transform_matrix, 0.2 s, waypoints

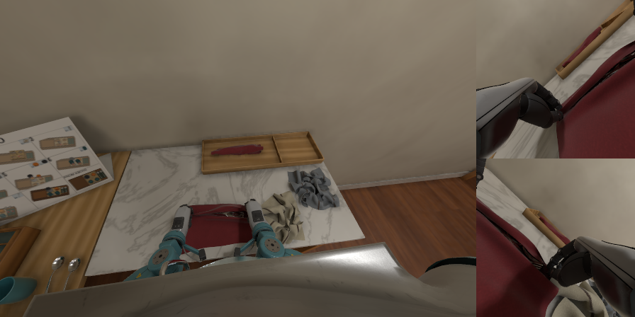R 317 -85 863, 37 0 -93, 93 -1 37, 0, tips 16 46 121, 24 54 124, 5 52 123. L 329 152 860, 38 -1 -93, -93 1 -38, 0, tips 14 -44 123, 21 -55 126, 4 -53 124. Base. Camera 104 -9 1493, 60 -8 -79, -13 -99 0
right matrix: 0.011 0.929 0.371 0.317 1.000 -0.011 -0.004 -0.085 0.000 0.371 -0.929 0.863; gripper: 0.000; thumb: 0.016 0.046 0.121; index: 0.024 0.054 0.124; middle: 0.005 0.052 0.123
left matrix: -0.016 -0.926 0.377 0.329 -1.000 0.014 -0.007 0.152 0.001 -0.377 -0.926 0.860; gripper: 0.000; thumb: 0.014 -0.044 0.123; index: 0.021 -0.055 0.126; middle: 0.004 -0.053 0.124
base: 0.000 0.000 0.000

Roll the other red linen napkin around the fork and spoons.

right matrix: 0.011 0.931 0.365 0.316 1.000 -0.011 -0.004 -0.085 0.000 0.365 -0.931 0.863; thumb: 0.016 0.039 0.123; index: 0.021 0.056 0.125; middle: 0.005 0.057 0.125
left matrix: -0.016 -0.931 0.365 0.328 -1.000 0.014 -0.010 0.152 0.004 -0.366 -0.931 0.861; thumb: 0.015 -0.039 0.124; index: 0.021 -0.056 0.125; middle: 0.004 -0.057 0.125
